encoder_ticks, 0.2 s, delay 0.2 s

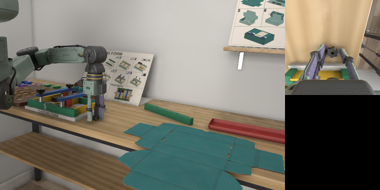R joints -38 101 73 130 -109 -95 -4, 531 -168 873, 0 0 -100, -100 1 0, 45. Torso joints 576. Base. Camera -202 -747 1173, 87 44 -22, 46 -89 6
1611,3201,2884,3524,804,966,2008,45,576,0,0,2048

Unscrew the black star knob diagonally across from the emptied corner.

1613,3207,2868,3517,790,956,2008,48,576,0,0,2048
